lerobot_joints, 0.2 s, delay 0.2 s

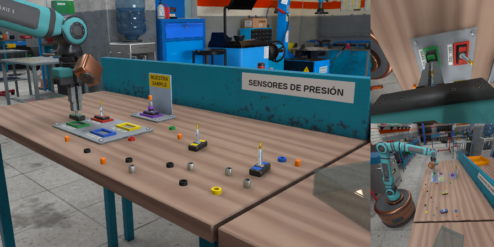R joints -26 8 98 0 74 91, 663 298 66, 0 0 -100, 91 42 0, 7. Camera 543 -873 296, 36 90 -25, 92 -38 -2
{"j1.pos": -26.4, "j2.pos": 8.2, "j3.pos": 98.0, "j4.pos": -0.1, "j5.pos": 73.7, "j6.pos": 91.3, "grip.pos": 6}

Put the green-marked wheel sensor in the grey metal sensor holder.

{"j1.pos": -26.5, "j2.pos": 8.4, "j3.pos": 98.9, "j4.pos": -0.1, "j5.pos": 72.5, "j6.pos": 91.4, "grip.pos": 0}
